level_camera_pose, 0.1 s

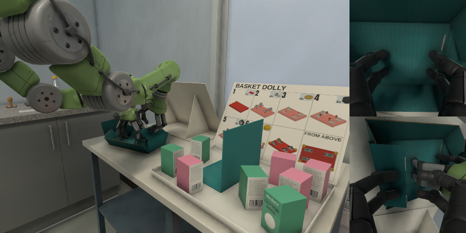R -117 236 809, -36 91 20, -79 -41 45, 29, tips 18 -22 130, 18 22 131, -18 23 131, -18 -22 130. L -201 303 859, 1 100 0, -87 0 50, 71, tips 19 44 147, 18 -43 146, -18 -43 146, -18 45 146. Base. Camera 320, 0 23 97, 100 1 0
R471559452464591520421459545029t500500500i500500500m500500500r500500500 L450576465501600500413500550071t500500500i500500500m500500500r500500500 B500500500

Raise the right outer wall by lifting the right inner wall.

R470563453469593517419465546029r500498501 L450578464500600500413500550078t500501500i500494501r500495501
